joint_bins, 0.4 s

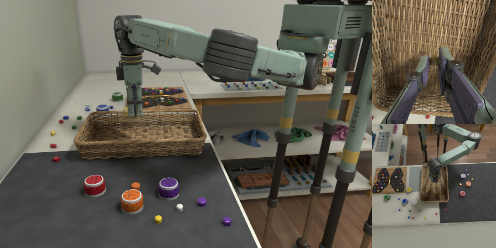R joints -28 103 84 103 77 94 115, 674 -204 115, 1 1 -100, 20 98 1, 13. Torso joints 610. Base. Camera 868 635 437, -37 -84 -40, -92 40 0

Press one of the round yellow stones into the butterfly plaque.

168 132 132 126 125 124 94 1 128 128 128 128
